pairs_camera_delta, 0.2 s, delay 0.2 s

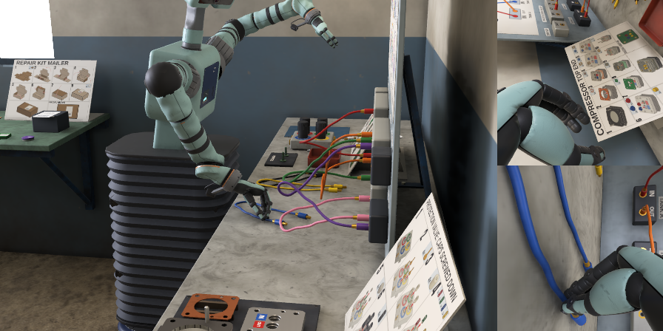R 44 137 1843, 38 88 -28, 88 -26 40, 0, tips 13 33 106, 18 45 106, 4 37 105. L 317 -461 2559, 62 72 30, -15 -27 95, 28, tips 13 -19 105, 18 -59 105, 3 -60 105. Base. Camera 659, -2 -96 -28

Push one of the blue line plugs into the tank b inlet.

R: position x=+0 y=+0 z=+0 grip=+31 thumb thumb_x=-1 thumb_y=-15 thumb_z=-2 index index_x=-1 index_y=+18 index_z=-1 middle middle_x=+0 middle_y=+22 middle_z=+0 | L: position x=+0 y=+0 z=+0 thumb thumb_x=+0 thumb_y=+0 thumb_z=+0 index index_x=+0 index_y=+0 index_z=+0 | base forward=+0 left=+0 turn_left=+0.0
